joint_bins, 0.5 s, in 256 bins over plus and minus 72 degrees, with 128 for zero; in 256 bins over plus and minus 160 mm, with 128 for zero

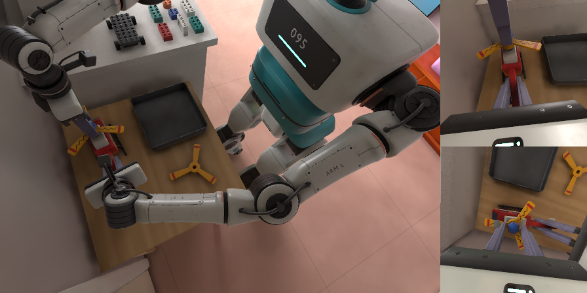R joints 90 14 -87 45 88 -92 28, 624 -163 151, 0 0 -100, -5 100 0, 44. L joints 68 4 -65 37 -80 64 -69, 618 -71 68, 4 -71 -71, -100 -6 0, 18. Torso joints 332. Base. Camera 523 232 721, -30 -28 -91, -85 50 13

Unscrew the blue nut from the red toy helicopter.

128 128 130 128 127 127 230 87 128 128 127 128 129 128 128 0 127 128 128 128
